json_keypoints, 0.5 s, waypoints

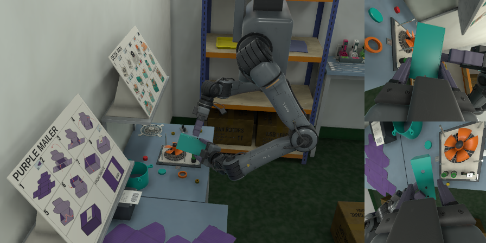R 262 57 198, 25 42 -87, 12 -91 -40, 61. L 238 104 143, 58 -79 -21, -25 -42 87, 69. Base. Camera 101 1527 1134, 13 -85 -51, -99 -15 0
{"right": {"points": [231.2, 6.6, 302.8, 256.9, 93.3, 214.2, 266.2, 19.9, 181.8]}, "left": {"points": [168.2, 198.0, 168.0, 226.7, 84.9, 181.3, 249.0, 122.3, 103.9]}, "base": [0.0, 0.0, 0.000]}

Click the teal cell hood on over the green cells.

{"right": {"points": [239.4, 25.3, 268.5, 266.1, 110.2, 178.4, 274.8, 36.2, 147.4]}, "left": {"points": [169.1, 198.1, 167.8, 228.3, 86.3, 178.5, 249.2, 121.1, 106.4]}, "base": [-0.1, 0.0, 0.000]}
